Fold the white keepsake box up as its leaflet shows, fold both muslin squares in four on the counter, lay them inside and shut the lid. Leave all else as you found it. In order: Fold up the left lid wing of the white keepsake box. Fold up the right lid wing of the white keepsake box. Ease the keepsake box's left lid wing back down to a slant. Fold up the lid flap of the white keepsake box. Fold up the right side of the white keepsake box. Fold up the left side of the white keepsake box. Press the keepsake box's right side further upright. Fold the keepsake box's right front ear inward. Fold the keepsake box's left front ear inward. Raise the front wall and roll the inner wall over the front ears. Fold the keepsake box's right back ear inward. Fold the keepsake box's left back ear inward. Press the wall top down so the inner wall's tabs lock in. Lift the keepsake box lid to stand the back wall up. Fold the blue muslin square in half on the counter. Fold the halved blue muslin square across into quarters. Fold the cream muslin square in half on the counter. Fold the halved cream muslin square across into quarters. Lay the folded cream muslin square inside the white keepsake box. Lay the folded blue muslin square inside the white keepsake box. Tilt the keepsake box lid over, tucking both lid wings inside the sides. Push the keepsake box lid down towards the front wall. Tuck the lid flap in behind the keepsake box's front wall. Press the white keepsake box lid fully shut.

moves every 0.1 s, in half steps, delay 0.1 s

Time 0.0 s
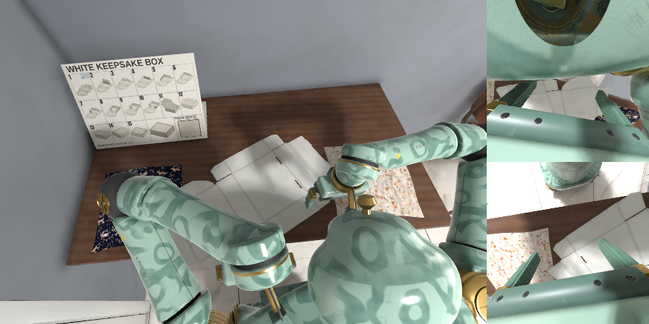C560 R557661313500600500402500482110e628611327 L505638266501600499402501482110e443607296

hold
L501500498 B499500505
B496499519
R499498497 B493499536
L497498496 B491498551
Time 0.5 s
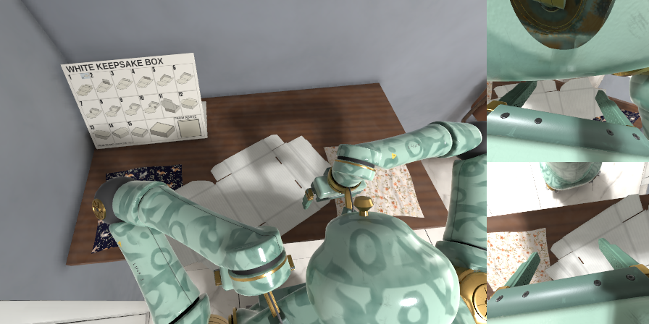C560 R554661313500600500402500478110e625611328 L504638264501600499402501478110e441607293

B489498561
B488497565
B488497561
B490498551
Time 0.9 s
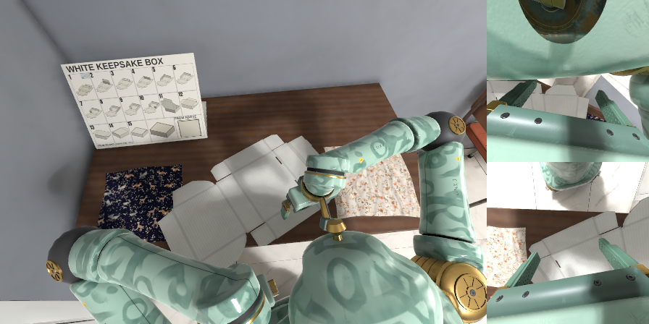C560 R537661307500600500408500461110e606611335 L497638250501600499408501461110e431607269

B493499537
B497500519
hold
hold
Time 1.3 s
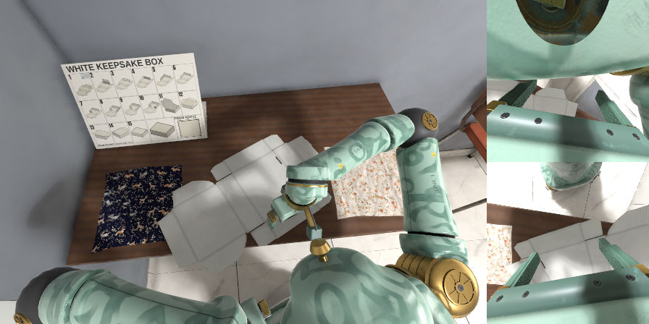C560 R530661304500600500412500453110e593611337 L494638243501600500412501453110e426607253

hold
hold
hold
R496502500497506501500 L498502504501494498500
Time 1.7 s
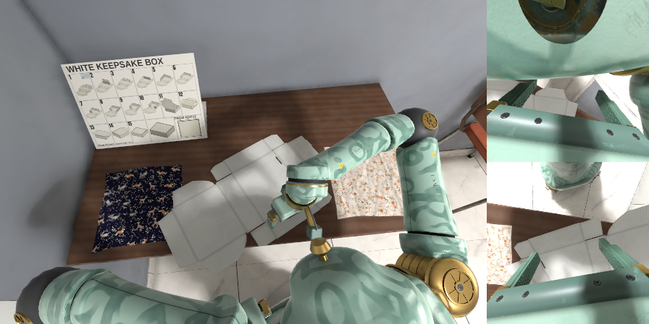C560 R530661304500600500412500453110e593611337 L494638243501600499412501453110e426607253

R487504503495512502500 L496508509502486496500
R480506504492518503500 L492512516502478496500
R475506505490524502497 L489514522503472495500
R472506506487526503500 L491516522504468493500
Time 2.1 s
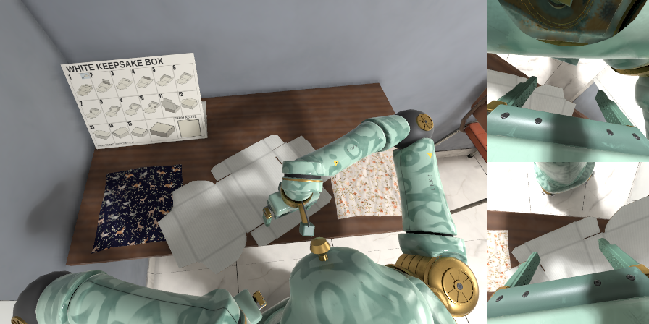C560 R527662304498600496407497463109e592613338 L493640246503600500418503443110e424609251

R471508505487528503500 L491518522504468493500
R471508505489528504500 L490516524503470495500
R472508506489526504497 L488516523503470495500
R472508506488526505500 L488516523504468493500
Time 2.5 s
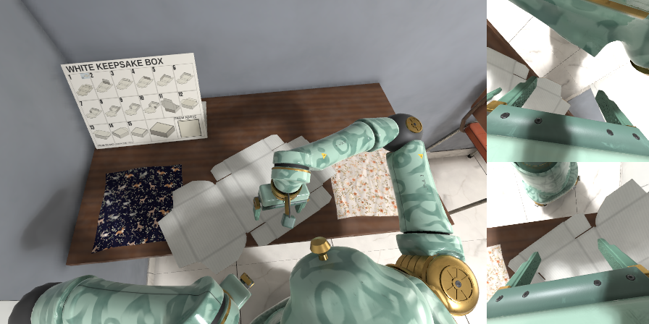C560 R520663306495599487402493482104e590617339 L491643251508600504433508426110e419614247

R470508507488526505500 L490516524505468494500
R470508507487526503500 L490514524505470494500
R472508506487526503497 L490514524503470495500
R472508506489528504500 L488516525503468495500
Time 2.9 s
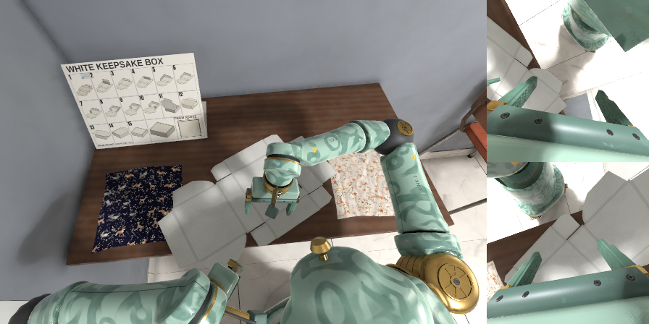C560 R514665308489597480401490502101e588622340 L488647256511599508452513413110e416619243

R470506507489528504500 L489516526504468493500
R470506507489526504500 L490516524504470493500
R471508505488526505497 L488516523503470495500
R471506508488526505500 L488516523503468495500
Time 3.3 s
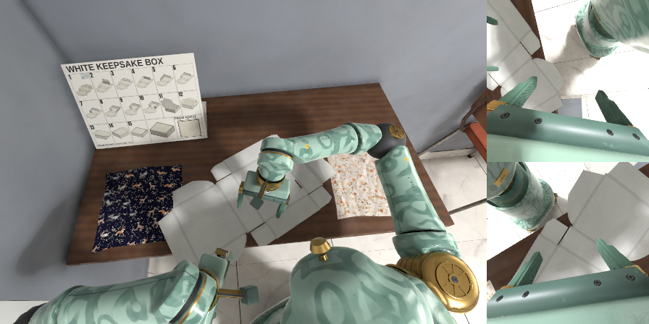C560 R508667309483595474403489523098e586627340 L486651262513598512474516405110e413623240

R471506508487528503500 L490514524505468494500
R470506507487528503500 L488516523505470494500
R470508507489526504500 L488516523504470493500
R470508507489526504500 L488516523503468495500
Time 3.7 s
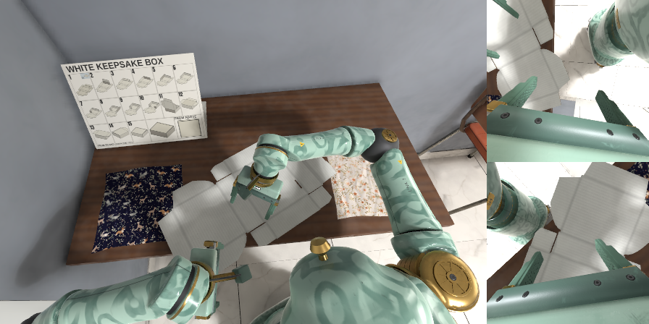C560 R501668311475592470410489543098e585632340 L483654267514597518498518402110e412627237

R470506507488526505496 L488516523504468496500
R471506508488528505500 L488518523505468494500
R471506508489528504496 L489516522505470494500
R471508508487526503500 L488516521504470493500
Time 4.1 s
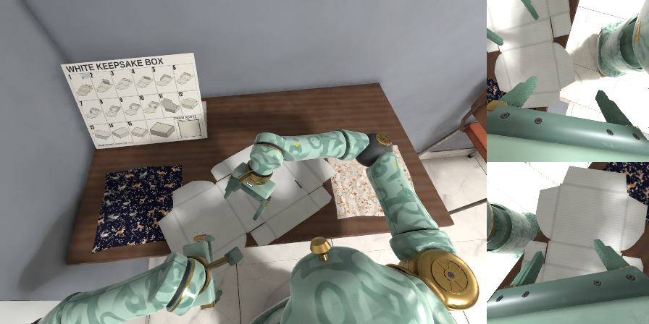C560 R495670313466589468421492561092e583637340 L480658273514596524522520405110e411631234

R469506509487526503500 L487518522503470495500e498524495
R469506509489526504500 L488520523503470495500
R471508508489526504500 L491522522503472495500
R472516506489524504500 L495532520504476496500
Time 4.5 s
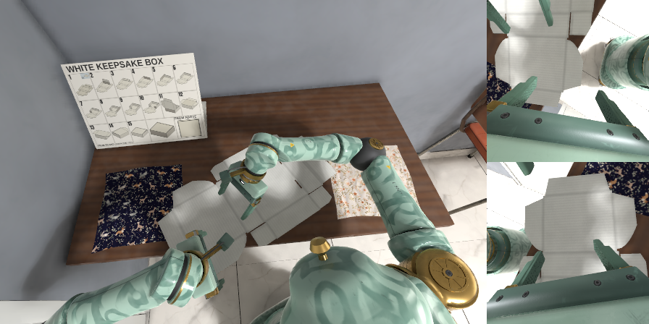C560 R488672315459585468434496575092e581641339 L478662278512595528543520412110e410636233

R474524503491520505497 L498546517504484497500
R478536500494514504500 L504560515501490498500
R481546497496510503500 L507568512
R485546495 L507560508
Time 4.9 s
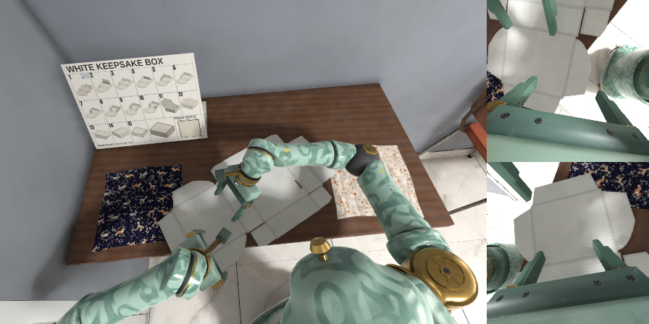C560 R483678316453582468444500583089e580647338 L477674281511595530553520418110e411643232

R490538493500502500500 L505544503
R496520496 L504524500
R499506497 L503508499
hold
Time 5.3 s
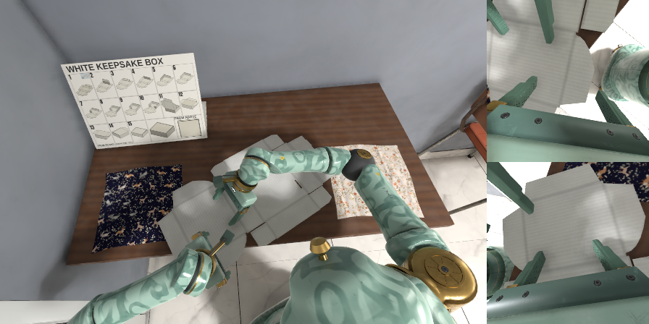C560 R481685315452582469446500584089e578652337 L478682282511595531553521418110e411648231

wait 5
R501498498
hold
hold
hold
R501502498
R501506498
R501508498
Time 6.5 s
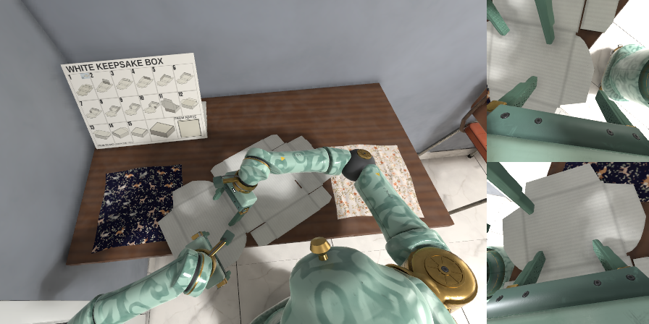C560 R481685315452582469446500584089e578652337 L478682282511595531553521418110e411648231

R500508500
R502508501
R501508498
R501508498
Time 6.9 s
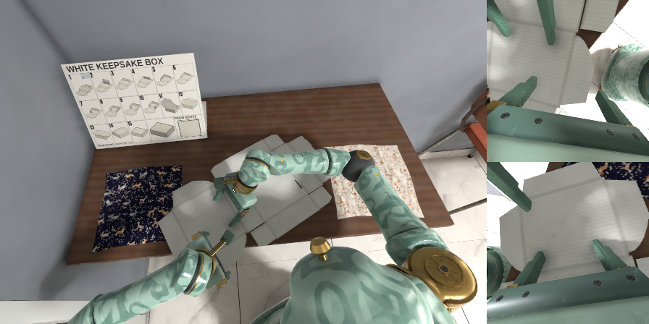C560 R481687315452582469446500584089e579653337 L478682282511595531553521418110e411648231

R501508498
R501498498
R500498500
hold
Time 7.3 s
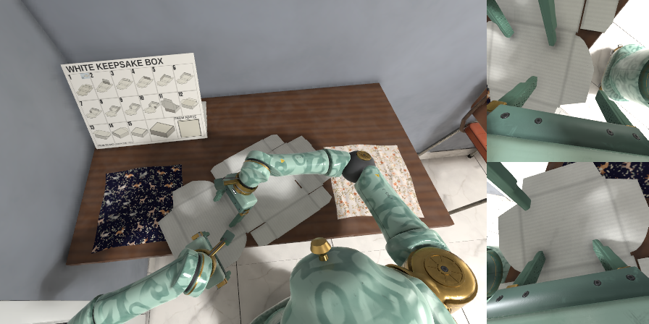C560 R481688315452582469446500584089e579654336 L478682282511595531553521418110e411648231

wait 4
R501502498
R501506498
R501508498
R501510498
hold
